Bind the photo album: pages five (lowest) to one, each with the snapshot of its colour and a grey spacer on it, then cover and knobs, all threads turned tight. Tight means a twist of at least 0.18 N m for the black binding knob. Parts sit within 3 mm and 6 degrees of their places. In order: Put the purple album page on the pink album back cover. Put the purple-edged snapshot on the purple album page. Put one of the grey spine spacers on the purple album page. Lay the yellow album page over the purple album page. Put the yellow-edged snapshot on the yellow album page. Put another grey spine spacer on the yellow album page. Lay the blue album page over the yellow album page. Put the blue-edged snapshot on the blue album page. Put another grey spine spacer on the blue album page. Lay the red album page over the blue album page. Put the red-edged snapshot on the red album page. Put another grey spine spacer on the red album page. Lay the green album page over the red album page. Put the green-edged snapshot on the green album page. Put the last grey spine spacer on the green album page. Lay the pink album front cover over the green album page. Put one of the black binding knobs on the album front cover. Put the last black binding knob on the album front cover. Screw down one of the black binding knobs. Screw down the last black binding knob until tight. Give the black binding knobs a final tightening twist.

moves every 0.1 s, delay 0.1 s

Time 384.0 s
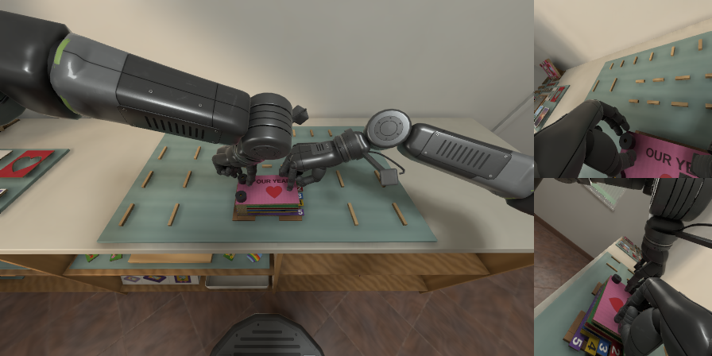C549 R519585320465594500406465500000t521544580i518545624m506543574r490540566l478539560e621553277 L490584326500600500570500429031t515476624i523430626m506430625r490460566l478461559e435509292 E500536

Lt500495500i500506500m500505500
Ri500496498 Lt500495500i500506500m500505500
L500500500500502500500t500501500i500502500m500506500
L500500500500513500500t500496499i500503499m500502499e491498497
Ri500495498 L500500499500527500500t501491497i499504498m500502498r500500498l501500499
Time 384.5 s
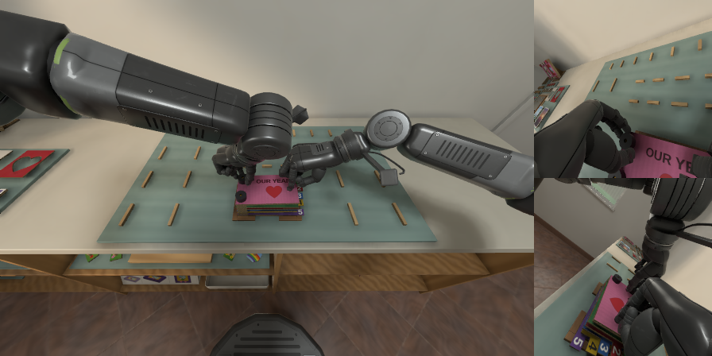C549 R519585320465594500406465500000t521543580i518545623m506543574r490540566l478539560e621553277 L490584327500600500569500427022t515473625i524436626m506437626r490460566l478461559e434509291 E500536

Ri500496498 L500499499500544500500t501488497i499505498m500503498r500500497l501500497
L499499499500555500500t501491498i499504499r500500497e448509487
Ri500497499 L499499500500562500500r500500497l501500497
L499499499500563500500r500500497e442519481
Ri500498499 L499499500500557499500t499490497i499506498r500500497l500499498e454518482
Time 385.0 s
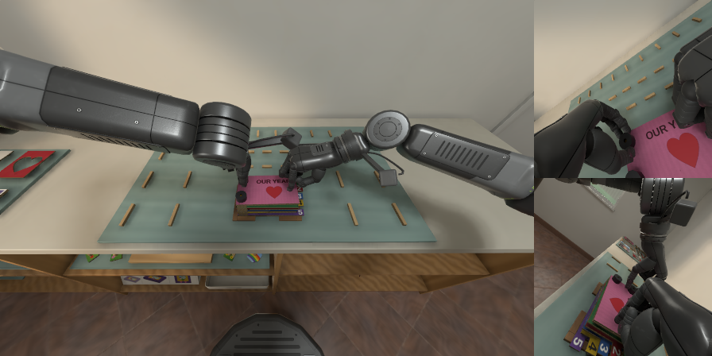C549 R519586320465594500406465500000t521543580i518544623m506543574r490540566l478539560e621553277 L490584327500600499505499400020t516471624i524436626m506436625r490460563l479461556e417512287 E500536

Ri499500499 L500499500500551499500t499489497m500504498r500500497l500500498
L500499500500547499500l500500498e474517490
Ri500499499 L500499500500544499500r500499497l500499498
L500499500500543499500e486530503
Ri499500500 L500499500500544500500e491545511
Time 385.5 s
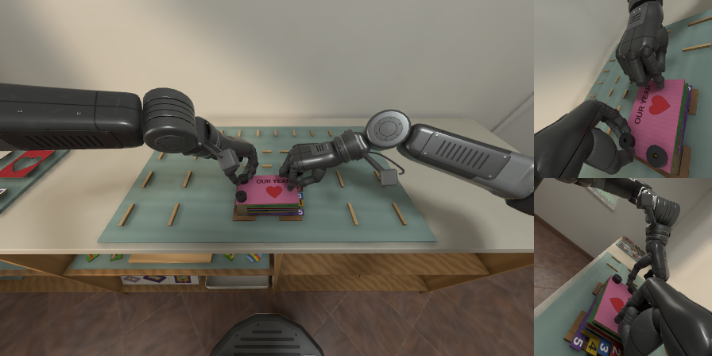C549 R519585320465594500406465500000t521543580i518545623m506543574r490540566l478539560e621553277 L490584327500600499424499435019t516471624i523437625m506437625r490460558l479460552e399524282 E500536

L500499500500546500500r499499499l500499499
Ri499501500 L500499500500548500500
Ri499502500 L500499500500553500500
Ri499503500 L500499500500559500500t499489497r500498499
Ri498506501 L500499500500563500500
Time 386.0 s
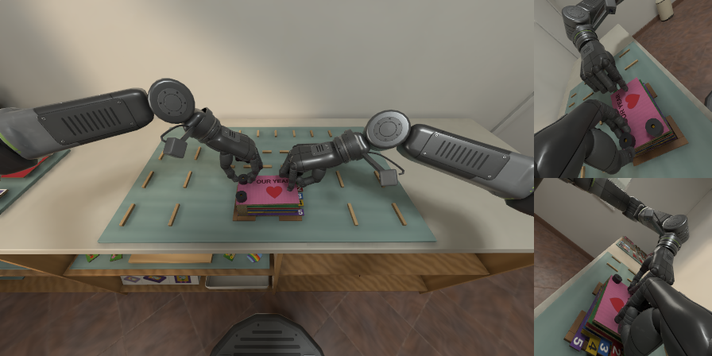C549 R519586320465594500406465500000t521543580i518545623m506543574r490540566l478539560e621553277 L490584327499600500400499499019t516471624i524436625m506436625r490459557l478458551e401539288 E500536

L500499499500565500500e550511529
Ri498504501 L500499499500565500500
Ri498505501 L500499499500565500500e559499523
L500499499500558501500t498490497
Ri498506501 L500499499500548501500e544489510
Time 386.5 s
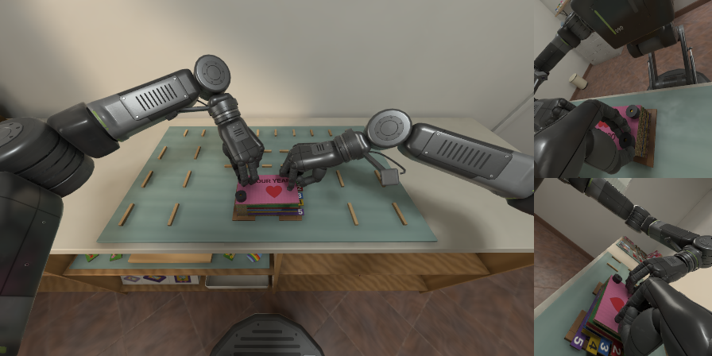C549 R519585320465594500406465500000t521543580i518546624m506543574r490540566l478539560e621552277 L490584327501600500448500586019t516471624i524436625m506436625r490457556l478458551e423544300 E500536

Ri498506501 L500499499500533502500t499496499i500503499m500502499e530485505
Ri498507502 Lt501500500i500499500m500499500
Ri497508502 L500499499501497501500t500501500i500499500e500492499
L499499499500480501500t500501500i500498500m500498500e486496496
Ri497508502 L498499499500463501500t499502500i500498500m500497500
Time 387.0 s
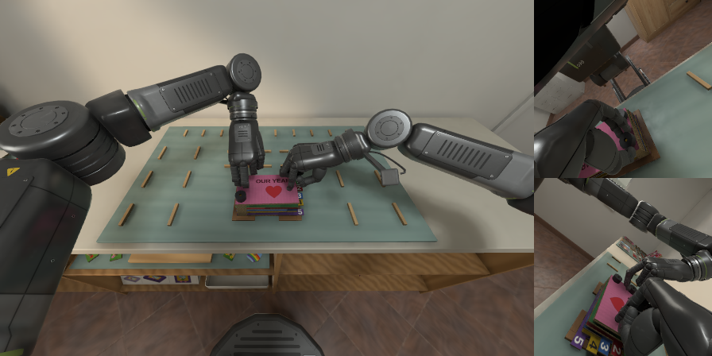C549 R519585320465594500406465500000t521544580i517547624m506543574r490540566l478539560e621552277 L490584327500600500491500600022t517472624i524435625m506435625r490457556l478458551e434540302 E500536

Ri497509502 L498499499500449500500t500503500i500497500m500496500e457500488
L498499500501440500500t500503500
L498498499501436500500t500501500i500498500r500501501l500500501e445492476
Ri497508501 L499499499500435500500r500502504l501502503
Ri497509502 L499499499500435499500t499500500m500499500r500501503l501503504e455481470
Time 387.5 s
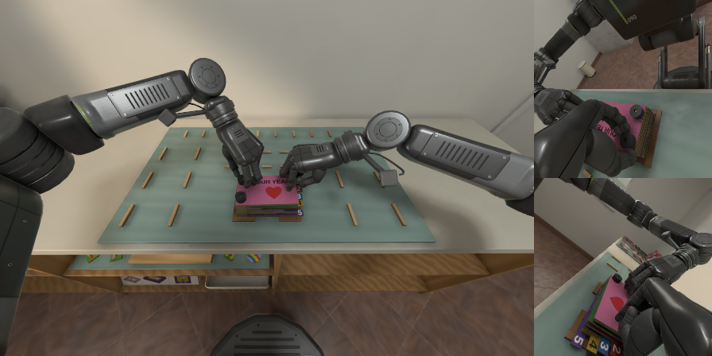C549 R520586320465594500406465500000t521544580i517548625m506543574r490540566l478539560e621553277 L490585327499600501422499562030t516476624i524431626m506431625r490457556l478458551e414539296 E500536

L499499499500439499500r500501506l500501502
Ri497510502 L499498499501446499500l501502503
L500499499501452499500r500501505l500500502e490462478
L500499499501456499500r500500502
L500498499500459500500r500500502l500500502e511453485
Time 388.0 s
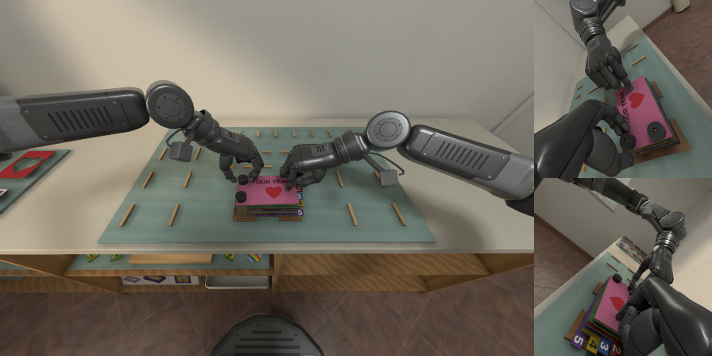C549 R520586320465594500406465500000t521544580i517551625m506543574r490540566l478539560e621553277 L490585327499600500406500465030t515476624i524431625m506430625r490460564l479461557e400522282 E500536

L500499499500461500500
Ri497507501 L500499499500460500500e514475496
L500499499500459499500l500500501e510498506
L500499500500457499500e510514516
L499499501500452500500
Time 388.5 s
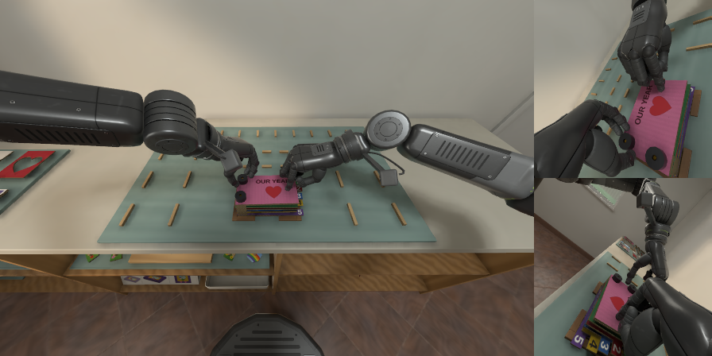C549 R520585320465594500406465500000t521544580i517551625m506543574r490540566l478539560e621553277 L490584326500600500447500415030t515476624i524431625m506430625r490460566l478462559e406514281 E500536

Ri498507501 L500499500500445500500l501499501
L500498499500439500500
L501498499500436500500e560483517
L500499500500440500500
L500499500500452501500
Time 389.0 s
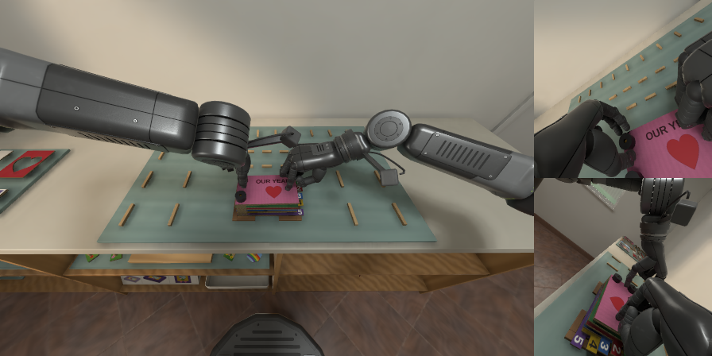C549 R520586320465594500406465500000t521544580i517551625m506543574r490540566l478539560e621553277 L490584327501600500538499408030t515476624i524431625m506430625r490460566l479461560e428508289 E500536

Ri498506501 L499500499500468501500
L499499498500483500500
hold
hold
L499499500
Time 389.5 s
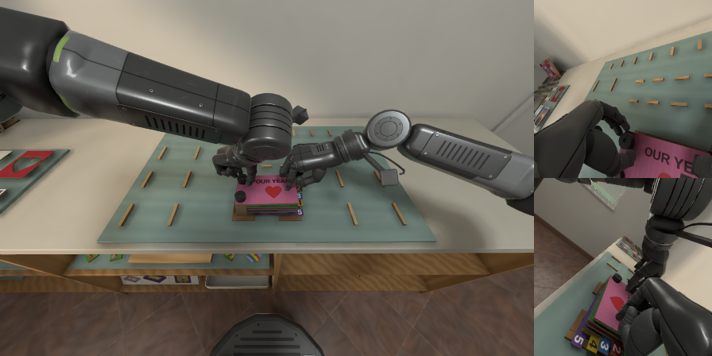C549 R519586320465594500406465500000t521544580i517551625m506543574r490540566l478539560e621553277 L490584326500600500570500429030t515476624i524431625m506430625r490460566l479461560e435509291 E500536

Ri498506501 Lt500498500i500503500m500502500
Lt500495500i500505500m500504500
Li500505500
Ri498505501 Lt500496500i500506500m500504500
L499500500500503500500t500501500i500506500m500504500e501498499
L499500500500513500500t500498500i499501500m501500500e492498497
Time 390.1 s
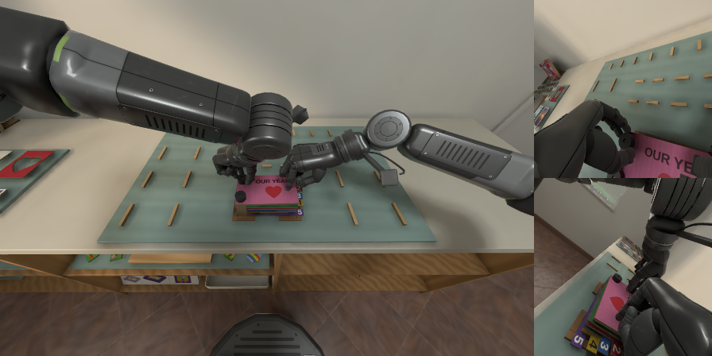C549 R519586320465594500406465500000t521544580i517551625m506543574r490540566l478539560e621553277 L490584327500600500570500429022t515472625i524436626m506434625r490460566l479461560e435508291 E500536

L499500499500527500500t500493498i499502499m500501499r500500499l500500499
L499500498500544500500t501488497i499503498m500503498r500500497l500500497
L498499499500556500500t501490497e448509487
L498499499500562500500t500493498m500503499r500500497l501500497
L499499500500562500500t499492498m500503499r500500497e444520483
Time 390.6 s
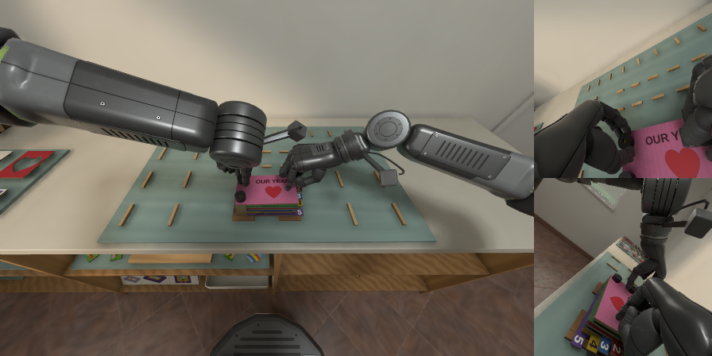C549 R519586320465594500406465500000t521544580i517551625m506543574r490540566l478539560e621553277 L490584327500600499515499401020t516471624i524437625m506435624r490460563l479461557e417511287 E500536

Ri498504500 L499499500500557499500t499490498i499505499l501499498e454518483
L499499500500550499500t499490497m500504499r500500497l500500498
L499498501500546499500l500500498e474516490
L499499501500544499500r500499497l500500498
Ri498505501 L499499501500542499500l500499498e483531502
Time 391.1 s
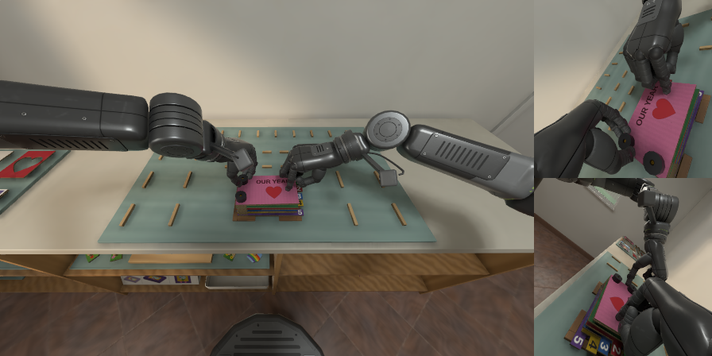C549 R520585320465594500406465500000t521544580i517550625m506543574r490540566l478539560e621553277 L490584326499600500433499425020t516471624i523437625m506435625r490460559l479460553e401520281 E500536

L500498501500542499500e489547511
L500499501500545499500t498489497m500503499r499499499l500499499e497560518
L500499501499548499500e507564522
L499499501499553499500
L500499501499559500500t497489497m500502499r500499499l500499499
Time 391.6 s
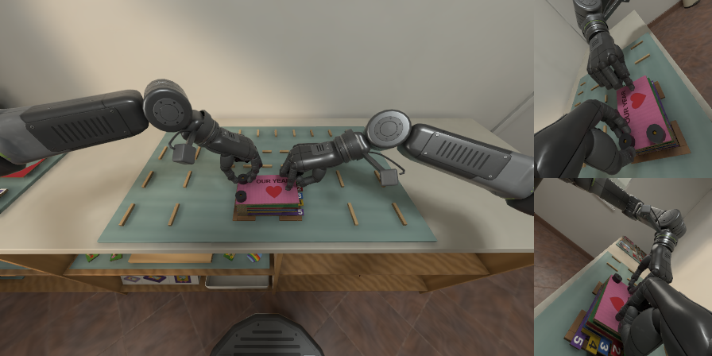C549 R520585320465594500406465500000t521544580i517550625m506543574r490540566l478539560e621553277 L490584326499600500401499490020t517471624i523437625m506436625r490458557l478459552e401544289 E500536

Ri498506501 L501499501499563500500
L501499501499565500500e553507528
L501499500499565499500e556497525
L502499500499564500500t496491498m500504499
L502499500499557500500e553488516
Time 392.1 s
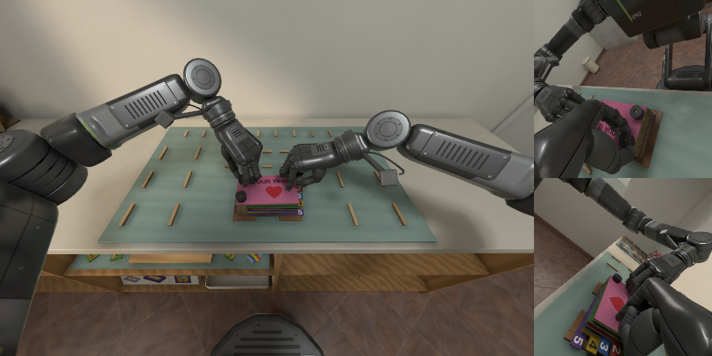C549 R520586320465594500406465500000t521544580i517550625m506543574r490540566l478539560e621553277 L489585327500600501432499574020t517470624i524436626m506435625r490458556l478458551e418548299 E500536

L502499499499548501500t496492498m500504499e543478509
L501498499500532501500t498496499i500503499m500501499e528476504
Ri498506501 L501498499500516501500t500499500i500501500m500500499
L501499499500497500500t500501500i500499500m500499500e500493499
L500499499499480500500i500499500m500498501e487496497
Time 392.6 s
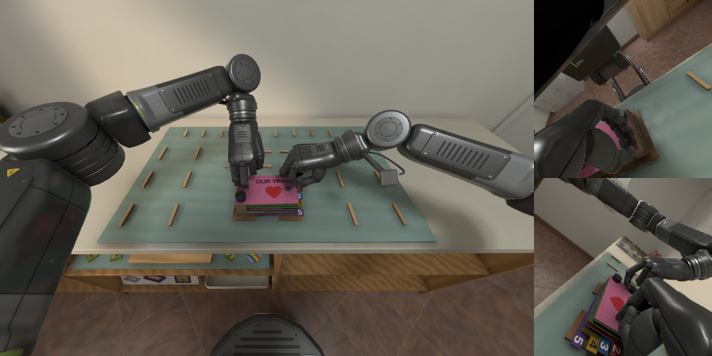C549 R519586320465594500406465500000t521544580i517550625m506543574r490540566l478539560e621553277 L490584327500600501493499600021t517471624i524435626m506434624r490458556l478458551e434540302 E500536

L499499499500462500500t499502499i499498499m500497500
L499499499500448500500t499503500i499497500m500496500e457500488
L499499499500439500500t500503500m500499500
L499498499500437499500e446493476
L499499499500436499500t500501500i500498500r500502503l500501501
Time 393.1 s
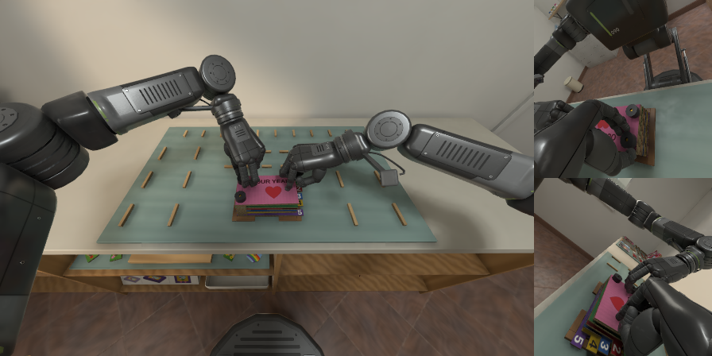C549 R519586320465594500406465500000t521544580i517551625m506543574r490540566l478539560e621553277 L490584327499600500428499569029t516475624i523431626m506431625r490458556l478458551e415539296 E500536

L499499499500435499500t499501500m500499500r500503503l501503503e455481470
L499499498500439499500r500501506l501502505
L499498499500446499500r500500504l500501503
L500499499500453499500l500500502e490462478
L500499499500456500500r500500502l500500502
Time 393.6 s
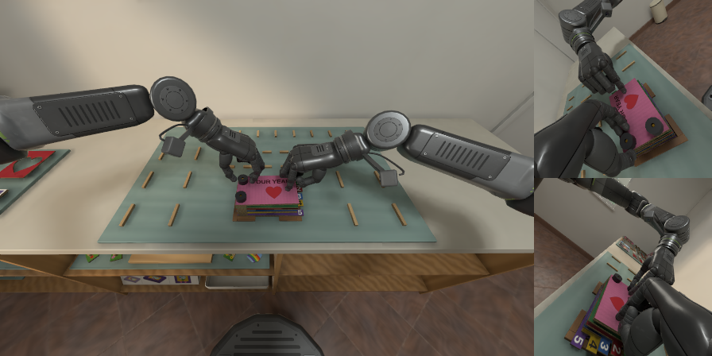C549 R520586320465594500406465500000t521544580i517550625m506543574r490540566l478539560e621553277 L490584327499600500402499479031t516476624i523430626m506430625r490460562l478460555e400527283 E500536

L500498499500459500500i500501499r500500502
L500499499500461500500r500500502
L500499499500460500500r500500502l501500502e516474496
L500499499500459500500r500500502e514494506
L501499500501458500500e511510515
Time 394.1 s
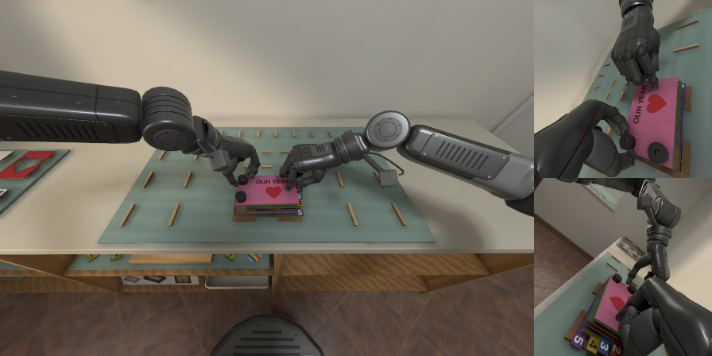C549 R520586320465594500406465500000t521544580i517551625m506543574r490540566l478539560e621553277 L490585327499600499432499427030t516476624i523431625m506430625r490460565l478461558e404512279 E500536

L500499500501452500500l500500501
L500499500500445500500
L500498500500438500500
L501499500500436500500e560482516
L500499499501442500500
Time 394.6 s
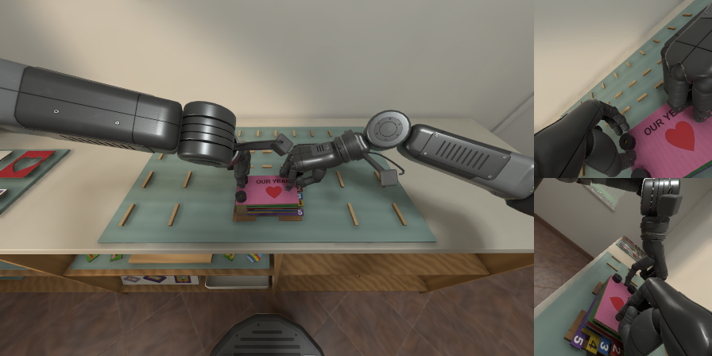C549 R520586320465594500406465500000t521544580i517550625m506543574r490540566l478539560e621553277 L490584327500600499518499402030t516476624i523431625m506430625r490460566l479461559e424509288 E500536

L500499499500452501500
L499499499500467501500
L499500499499483500500
Ri499504501
hold
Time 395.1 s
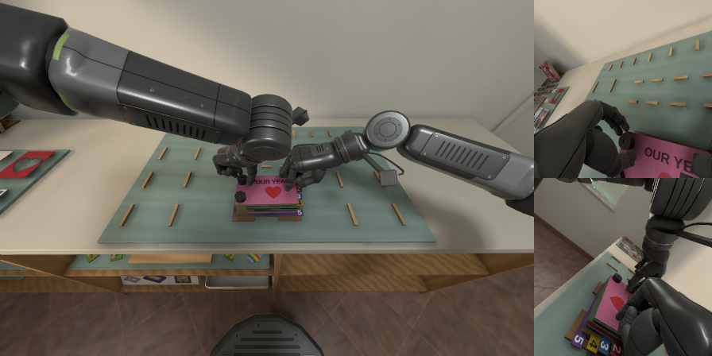C549 R519586320465594500406465500000t521544580i517551625m506543574r490540566l478539560e620553277 L490584327500600500570500429030t516476624i523431625m506430625r490460566l479461559e436508291 E500536

hold
R499506499i499503500 Lt499498500i500501500m500502500
R499508499 L499499500t499496500i500503500m500504500
R498510499 Lm500504500
R499512499i499504501 L499499500500503500500t500496500i500503500m500504500
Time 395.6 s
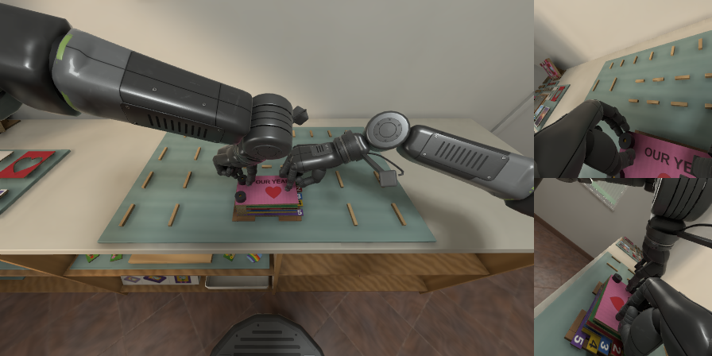C549 R519586320464593500407464500000t521544580i517550625m506543574r490540566l478539560e621553277 L490584327500600499570500429024t515473624i523433625m506433625r490460566l479461559e436508291 E500536

R499515499 L499499500500513500500t500497500i500503500m500502500
R499516499 L499500500500527500500t500501500m500499500e478499494
R498517499 L499500500500544499500i500503501
L499500500500556499500t500498499i500499500m500502499e448507486
L498499500500562499500t501493499i500501499m500505499r500500499l500500499
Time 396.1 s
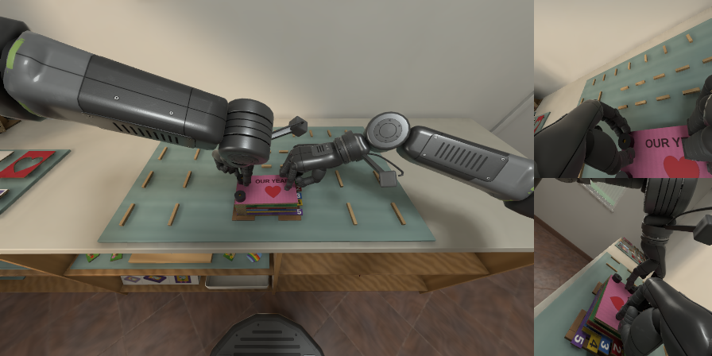C549 R519586321463593501407463500000t521544580i517551625m506543574r490540566l478539560e621554278 L490584327500600499526499404023t515472624i523436626m506433625r490460566l479461559e423509288 E500536

L498499500500563500500t501488497i500504498m500507498r500500497l500500497e443520483
Ri499503500 L499499500501558500500t500486497i499505499m500507498l501500497e452518483
L499499501501551499500t498487496r500500497e466513485
L499499501500546499500t497488496r500500497l501499498
L499499502500543499500i500504499l500500498
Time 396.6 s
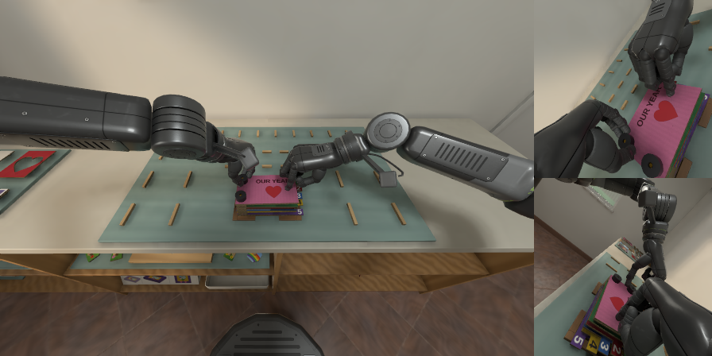C548 R520586321463593501407463500000t521544580i517550625m506543574r490540566l478539560e621554278 L490584327499600500440499420018t519469624i523436625m506435625r490460562l479460556e403517282 E500536

L500499502500542499500t495488497r500500497l500500498e483537505
L500499502500542499500l500500498e487550511
L500499502499544499500r500499497l500499498
L500500502499546500500
L500499503499551500500t493487496r500499498l500499498
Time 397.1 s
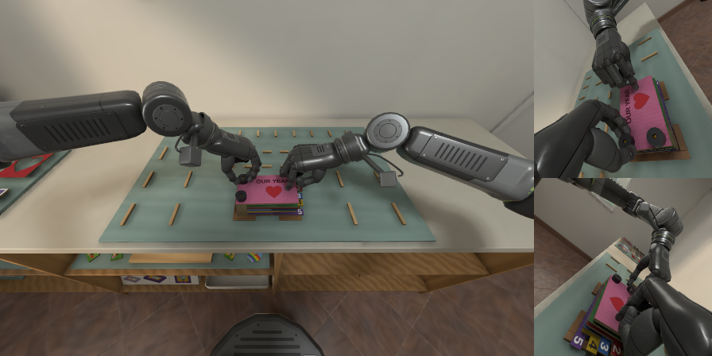C548 R520586321463593501407463500000t521544580i517550625m506543574r490540566l478539560e621554278 L490584327499600500402499479018t519470624i524437625m506436625r490459558l479459553e399535286 E500536

L501500502499557500500
Ri499505501 L501500502499562499500e540519529
L501499502499564499500t491488496r499499499l500499499
L502499502499565500500e557504528
L502500501499565500500
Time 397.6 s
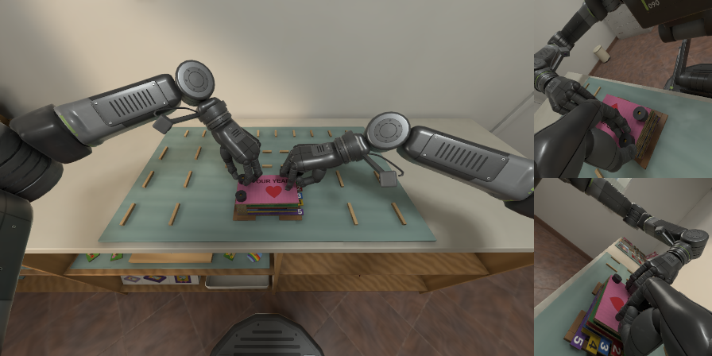C549 R520586321464593501407464500000t521544580i517550625m506543574r490540566l478539560e621554278 L489584327500600501421499562018t520469624i524436625m506436625r490458556l478458551e412543296 E500536

Ri498506501 L502500499499561501500
L501499498499551500500e545494512
L501499499499536501500t495493498i500504499m500502499e533485506
L499499499499519501500t503499500i500501500m500499500
Lt503500500i500499500m500498500
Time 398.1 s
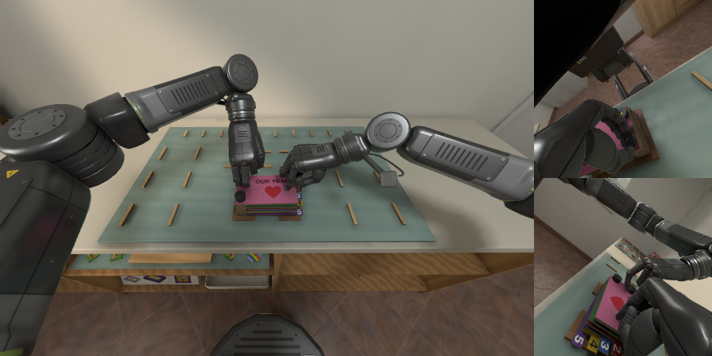C549 R519586320463593500407463500000t521544580i517551625m506543574r490540566l478539560e621554277 L490584328500600501490499600020t516470624i524434625m506437624r490458556l478458551e433541303 E500536

Lt502501500i500499500m500497501
L499499499500495500500t501499500m500499501
Ri499504501 L499499500500484500500t501500500i500499500m500499500
L499499500500469500500t501503500i500497500m500496500
L498500500500455500500t501503499m500496500e462500490
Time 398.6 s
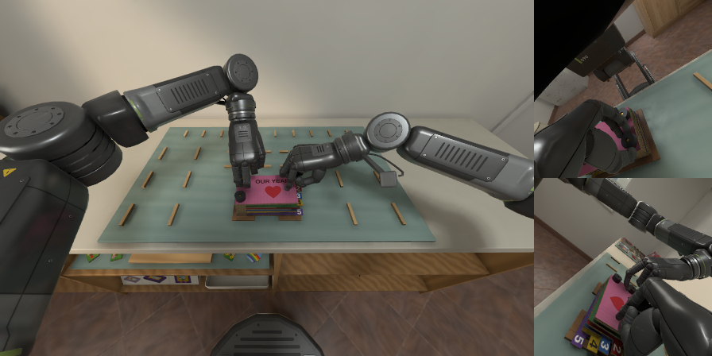C549 R519586320463593501407463500000t521544580i517551625m506543574r490540566l478539560e621554277 L490584327500600501474499597026t518474625i524432625m506434625r490458556l478458551e430541302 E500536

L498500500500446500500
L498499500500441499500t499501500r500501502l500501501e447494479
Ri499503500 L499499500500440499500t498501500r501503503
L499499500500440499500t498500500r500501506l501502505e453486473
L500499500500445499500t498500500m500499500r500500504l501501503
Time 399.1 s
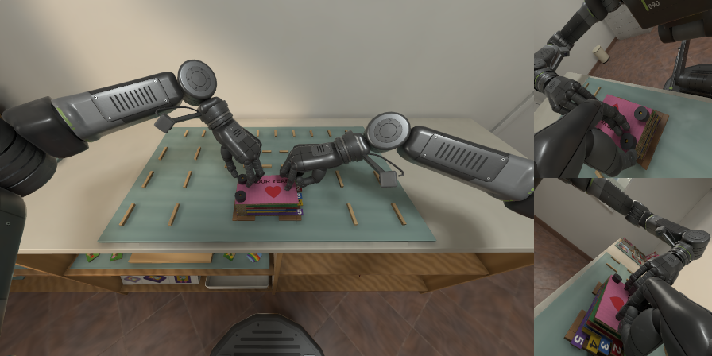C549 R519586320463593501407463500000t521544580i517550625m506543574r490540566l478539560e621554277 L490584327499600500407499536031t517476624i524430625m506431625r490460560l478459553e408538293 E500536

L499498500500455499500r500501503l501501505
L500499500500468499500t499500500r500500502l500501504
L500499500500483499500r500500502l500501504
Ri499505501 L500500500r500500502
Lr500500502
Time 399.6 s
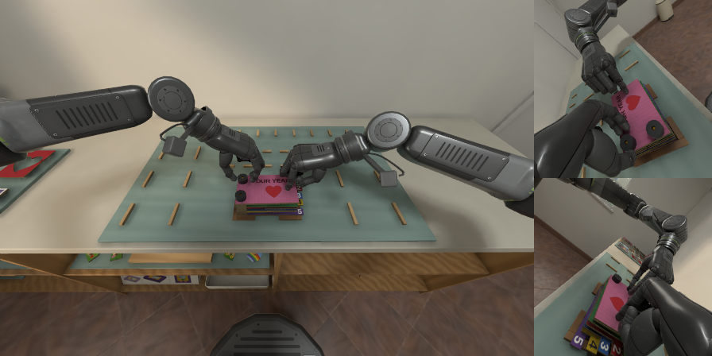C549 R519586320463593501407463500000t521544580i517550625m506543574r490540566l478539560e621554277 L490584327500600500401500490031t516476624i524430626m506430625r490460564l478461559e400533287 E500536

L499500501
Lr500499501
hold
L499500501
L499501502
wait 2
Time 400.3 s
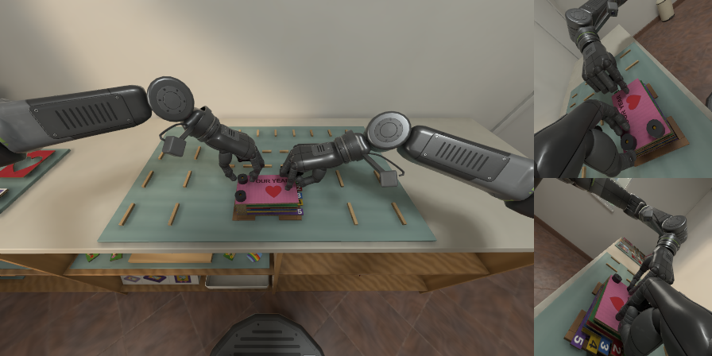C549 R519586320463593501407463500000t521544580i517550625m506543574r490540566l478539560e621554277 L490584327500600500401500490031t515476624i524430625m506430625r490460566l478461559e400533287 E500536

hold
L499500500t500495500i500506500m500505500
L498501499e499496498
Li499506500m500505500e499496498
Lt500502500i499506500m500505500
L499500500i500501500m500505500
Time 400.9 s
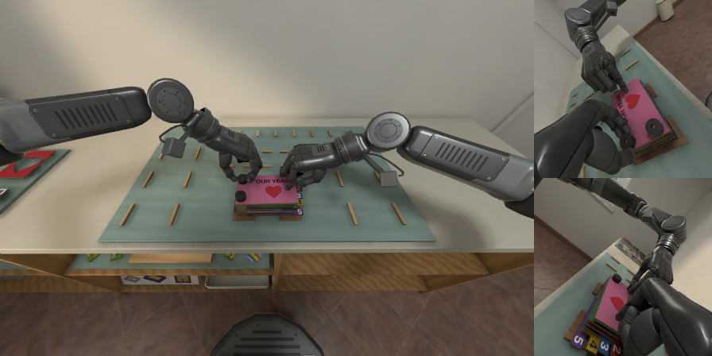C549 R519586321463593501407463500000t521544580i517550625m506543574r490540566l478539560e621554277 L489584327500600500400500490022t515473624i524436626m506435625r490460566l478461559e400532286 E500536

L499500500500502500500t500495499i500503499m500501499
Ri499505501 L498500500500509500500t501486497i499506498m500504498r500500498l501499498
L498500501500517500500t501479494i498510496m500508496r500500497
L499500501500527500500t501486496i499509497m500507497r500500497l501499497
L499500500500534500500t500485496i499510497m500508497r500500497
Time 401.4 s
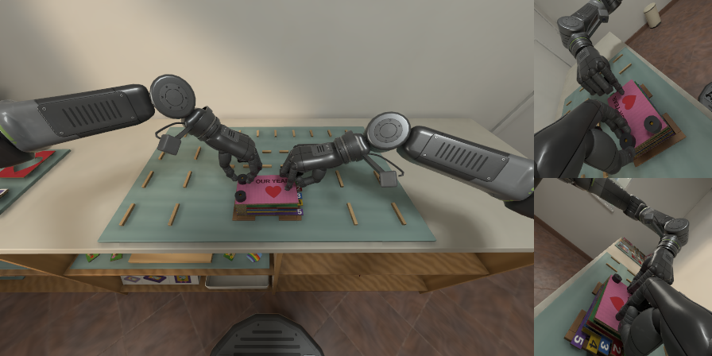C549 R519586320463593501407463500000t521544580i517551625m506543574r490540566l478539560e621554277 L489584327500600500400500510019t518471624i524436625m506437625r490460563l479460557e402536289 E500536

L499500500500539500500t498483495i498512497m500508497r500500497l500500498e525510518
L499500500500540500500t497481494i498512496m500509496r500500497l500500498
L499500500500540500500t495482494r500500497l500500498
L499500500500540500500l500499498
L498500500500540500500t493482494m500507497r500499497l500499498e536502516
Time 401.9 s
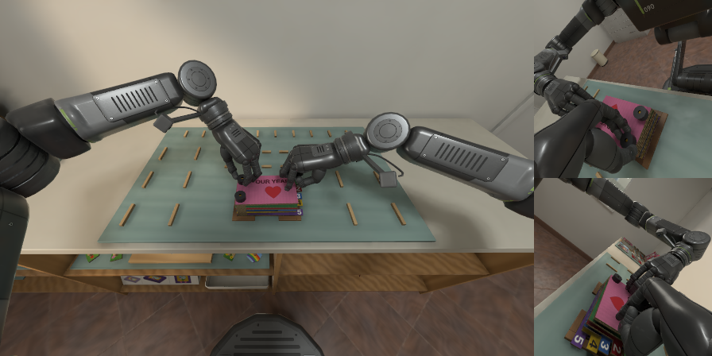C549 R519586320463593501407463500000t521544580i517551625m506543574r490540566l478539560e621554277 L489585327500600500426500567017t521470624i524437626m506439624r490460559l479460554e415541297 E500536

L498500500500541501500
L498500500500541501500t491482494i498513496l500499498
L498500500500539501500r499499499
Ri499504501 L497500500500534500500e528498507
L497500500500526500500t494487496i499510497m501504498
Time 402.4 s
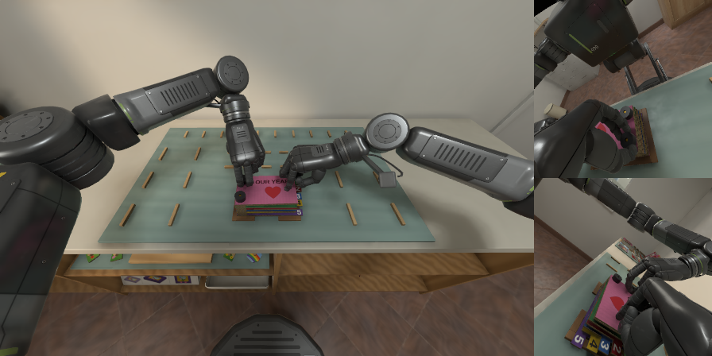C548 R519586321463593501407463500000t521544580i517551625m506543574r490540566l478539560e621554278 L489585328500600500475500597017t521470624i524436626m505439624r490458556l478458551e429542302 E500536

L497500500500516501500t497495499i500504499m500501499r501500500
Ri499503500 Lt500501500i500499500m500499500
Ri499502500 L497500501t499501500m500498500
Lt499502500i500498500m500498500
Lt499502500i500498500m500499500
